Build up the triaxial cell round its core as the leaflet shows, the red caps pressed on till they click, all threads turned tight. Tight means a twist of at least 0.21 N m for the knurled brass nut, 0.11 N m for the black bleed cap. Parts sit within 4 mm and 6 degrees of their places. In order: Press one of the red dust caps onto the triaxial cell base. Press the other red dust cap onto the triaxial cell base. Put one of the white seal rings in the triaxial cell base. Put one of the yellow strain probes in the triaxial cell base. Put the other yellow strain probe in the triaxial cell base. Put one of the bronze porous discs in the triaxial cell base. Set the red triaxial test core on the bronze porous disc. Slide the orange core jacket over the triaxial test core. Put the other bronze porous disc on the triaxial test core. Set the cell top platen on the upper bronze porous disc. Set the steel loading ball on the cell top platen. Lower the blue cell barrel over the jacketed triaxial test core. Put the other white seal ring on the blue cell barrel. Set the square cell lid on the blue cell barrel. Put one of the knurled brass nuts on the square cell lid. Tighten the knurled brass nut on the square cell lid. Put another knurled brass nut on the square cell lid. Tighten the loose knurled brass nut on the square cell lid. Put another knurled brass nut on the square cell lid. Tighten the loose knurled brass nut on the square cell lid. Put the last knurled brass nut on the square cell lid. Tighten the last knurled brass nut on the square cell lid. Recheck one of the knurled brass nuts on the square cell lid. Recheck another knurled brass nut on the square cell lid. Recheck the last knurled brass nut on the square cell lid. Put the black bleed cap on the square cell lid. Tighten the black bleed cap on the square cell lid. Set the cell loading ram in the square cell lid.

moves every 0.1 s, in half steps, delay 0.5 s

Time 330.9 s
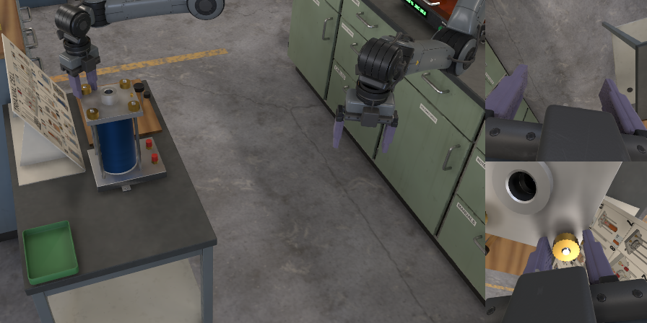C542 R400734579500600500455500411042e480666599 L571700488500600500401500512094e631675548

R501502497498616501500
R501502497498618501494
R501502497500620500500
R500502496498618501500
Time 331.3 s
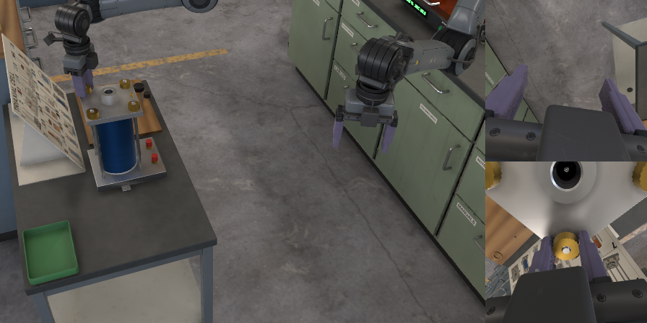C542 R400734579500600500470500405032e479666599 L571700488500600500401500512094e631675548

R500502496498618501500
R498502496498618501500
R498502496498618501500
R498502496498618501500
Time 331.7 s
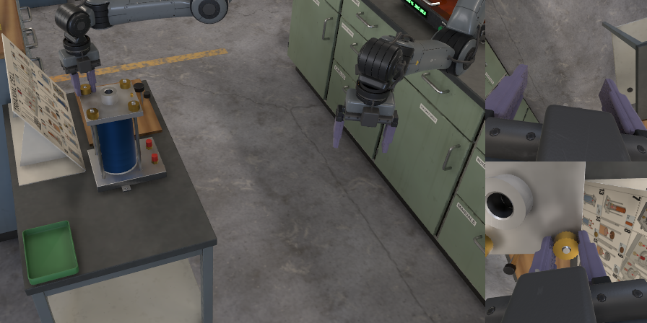C542 R400734579500600501404500471031e487672594 L571700488500600500401500512094e631675548

R497502497500618500500
R497502497500618500500
R497502497499620503500
R497502497499618503500
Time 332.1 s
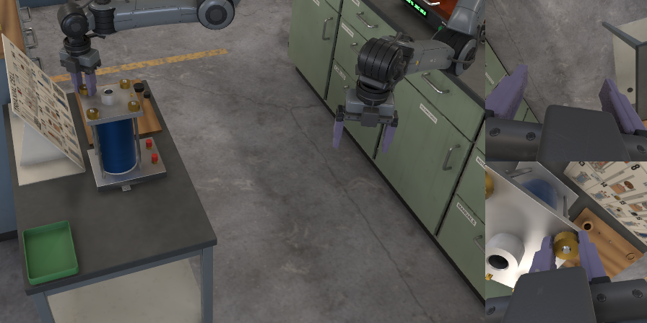C542 R400734579500600500417500556031e489674592 L571700488500600500401500512094e631675548

R497502497500618500500
R496502500500618500500
R496502500499618503500
R497502499501618502500
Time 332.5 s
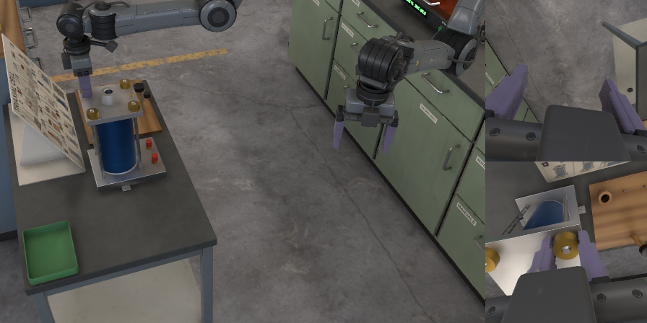C542 R400734579501600500479500598031e489673590 L571700487500600500401500511094e631675548

R497502499501614502511
R498502501500586500500
R498502501500552500500
R500500500499526503500
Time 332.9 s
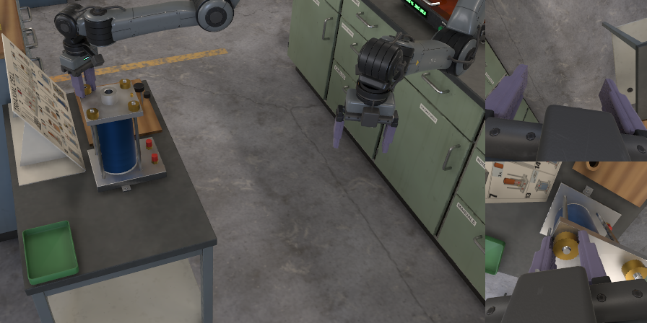C542 R400734579501600500563499578031e487671587 L571700487500600500401500512094e631675548

R502500499
hold
hold
hold
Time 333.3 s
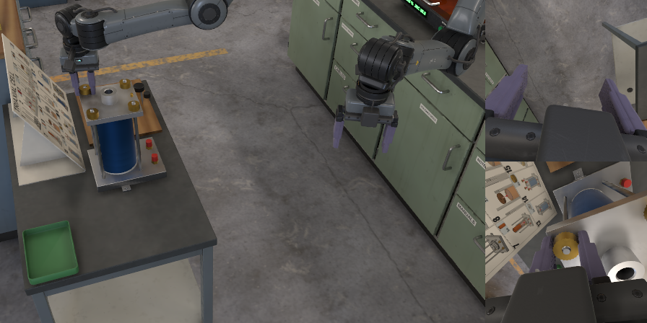C542 R400734579501600500600499507042e482667582 L571700487500600500401500512094e631675548

hold
R500500500500452500500
R500500500500402500500
R501502502502386499500
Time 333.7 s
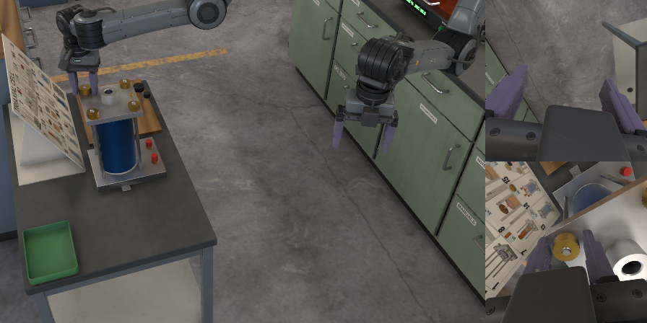C542 R400734579500600500600500500042e483667581 L571700488500600500401500512094e631675548

R500500500500384500500
R499498498500384500500
R500500500500386500500
R501502502500386500500
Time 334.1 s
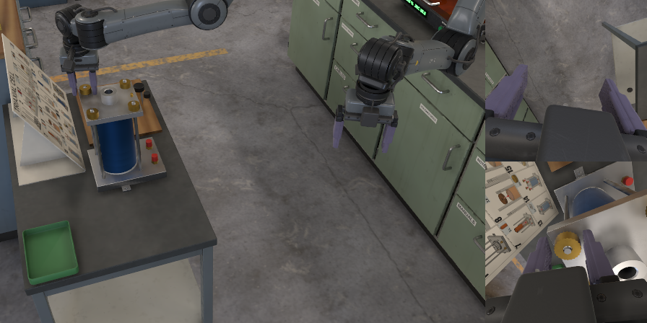C542 R400734578500600500597500525042e484668582 L571700487500600500401500512094e631675548

R500500500498386501500
R500500500499386498500
R500500500499386498500
R500498500498386501500
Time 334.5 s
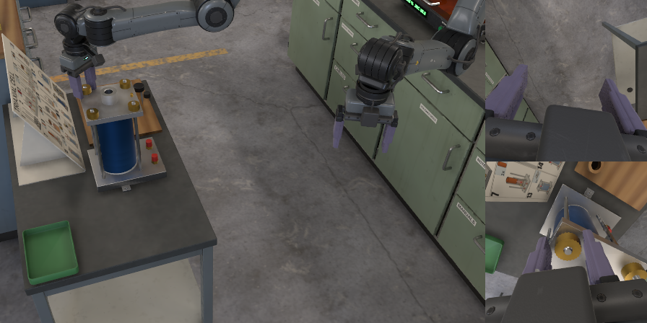C542 R400734578500600501541499591042e488672587 L571700488500600500401500512094e631675548

R500500500498386501500
R500502500500384500500
R500498500500384500500
R500498500500386500500
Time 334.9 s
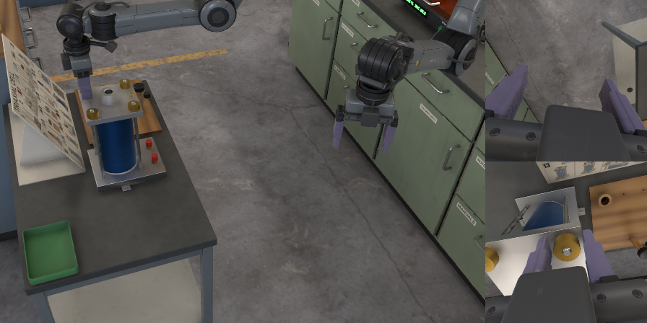C542 R400734579500600500446500584042e489673591 L571700488500600500401500512094e631675548

R500500500500386500500
R500500500500386500500
R498498501500386500500
R500500500499386498500e474478515
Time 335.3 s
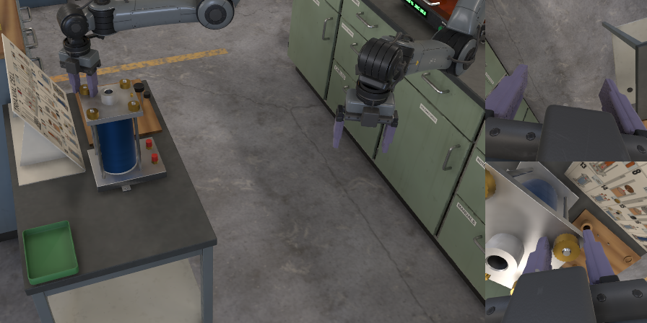C542 R400734579500600500401500511042e488673593 L571700488500600500401500512094e631675548

R499500498499392498485
R500500500497420499500
R501500502498460501500
R500500500500526500500
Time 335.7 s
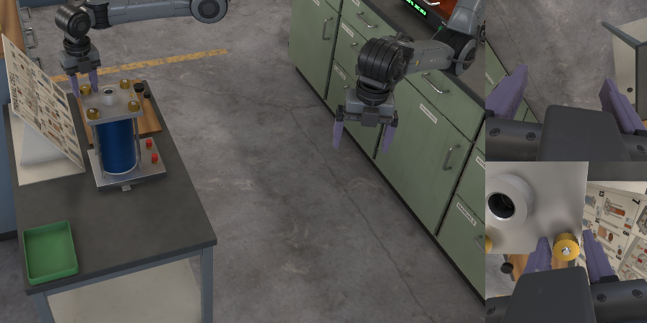C542 R400734579500600501421500438042e485670596 L571700488500600500401500512094e631675548

R499500498500586500500
R499500498500612500500
R501500497500618500494
R501500497498620501500
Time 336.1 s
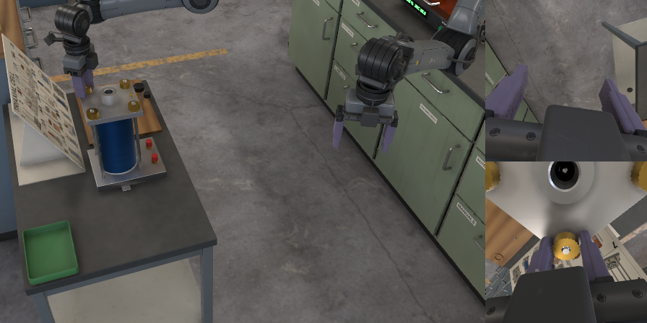C542 R400734579500600500480500402032e479665600 L571700488500600500401500512094e631675548

R499500498498618501500
R499500498500618500500
R498500496498618501500
R498500496498618501500
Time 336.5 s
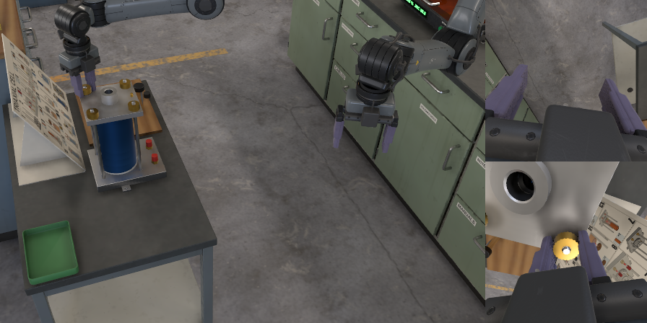C542 R400734579500600500426500432032e482669597 L571700488500600500401500512094e631675548

R498500496498618501500
R498500496498618501500
R497500497500618500500
R497500497500618500500
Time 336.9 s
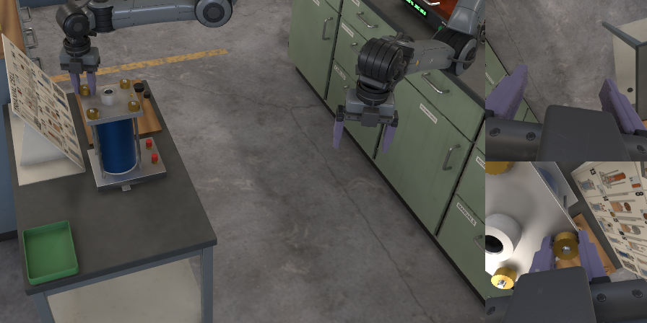C542 R400734579500600500403500526031e488673593 L571700488500600500401500512094e631675548

R497500497499618503500
R497500497499618503500
R497500499500618500500
R497500499500618500500
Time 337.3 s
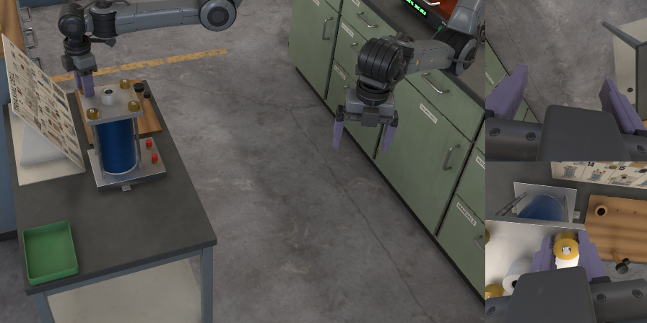C542 R400734579501600500459500591031e489673591 L571700488500600500401500512094e631675548

R497500499501620502500
R497500499501620502500
R497500499500612500510
R498500501500584500500
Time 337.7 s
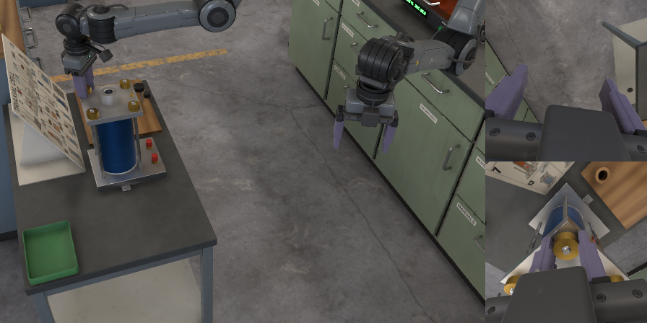C542 R400734579500600500534500594031e489673589 L571700488500600500401500512094e631675548

R498500501500552500500e485484480
R498500501500526500500
hold
R502500499
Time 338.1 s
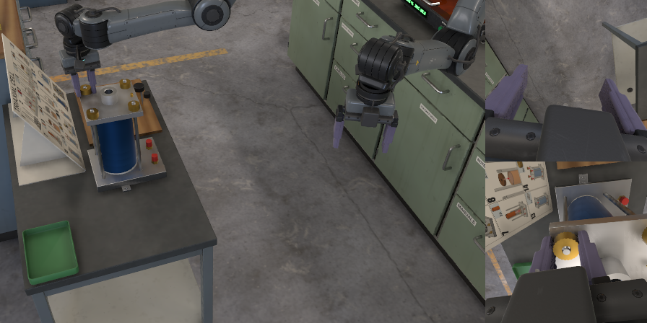C542 R400734579501600500597499524031e484668583 L571700487500600500401500512094e631675548

hold
hold
hold
R500500500498452501500
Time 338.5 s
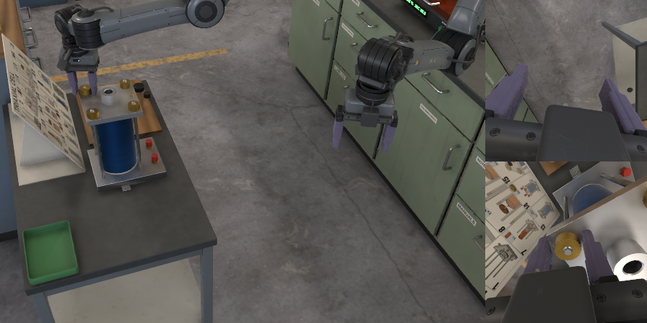C542 R400734579501600500600499500041e482666581 L571700488500600500401500512094e631675548

R500500500498402501500
R503502501500384500500
R500500500501384502500
R500500500500386500500
R500500500500386500500
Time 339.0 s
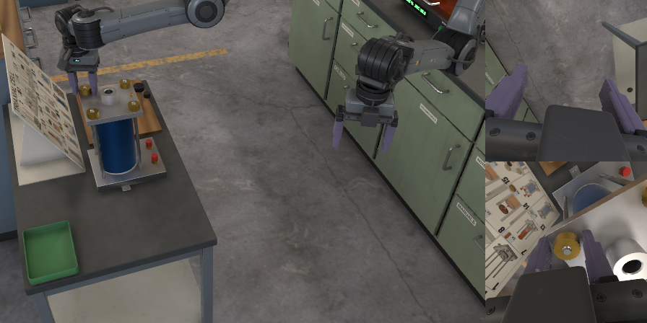C542 R400734578500600500600500505041e482666581 L571700487500600500401500512094e631675548

R498500501498386501500
R500500500498386501500
R500500500500386500500
R500500500500386500500
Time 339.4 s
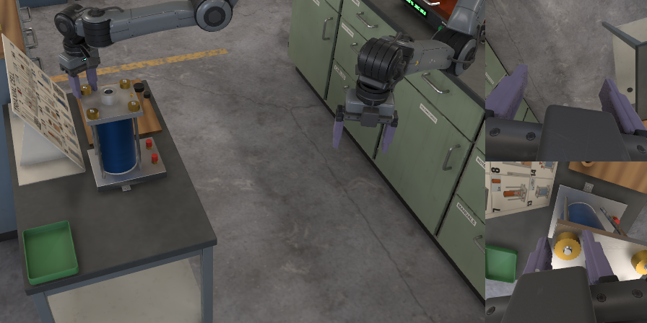C542 R400734578500600500560500580041e487671586 L571700487500600500401500512094e631675548

R500498500500386500500
R500500500500386500500
R500500500500386500500
R500500500499386498500
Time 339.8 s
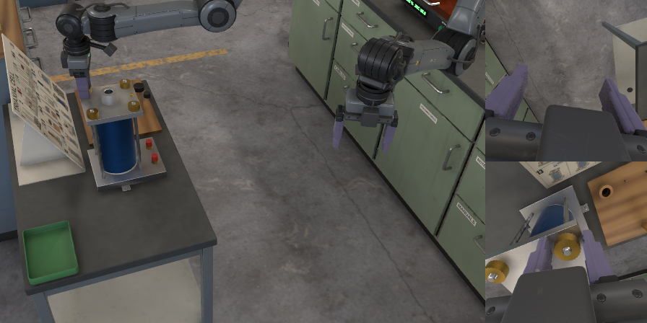C542 R400734579500600500466500594041e489674590 L571700488500600500401500512094e631675548

R500500500499384498500
R500498500498386501500
R500500500498386501500
R500500500500386500500
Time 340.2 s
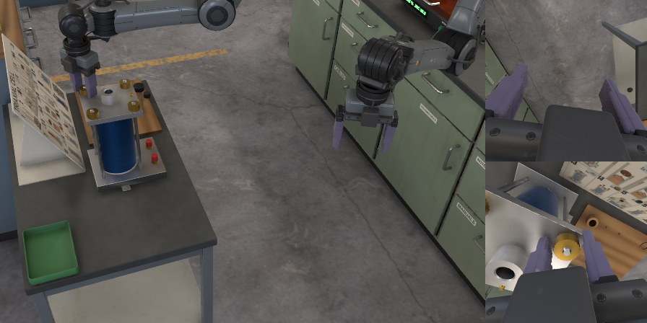C542 R400734579500600500410500544041e489673592 L571700488500600500401500512094e631675548

R498498501500386500500
R499500498499390498485
R500500500499418498500
R500500500500460500500
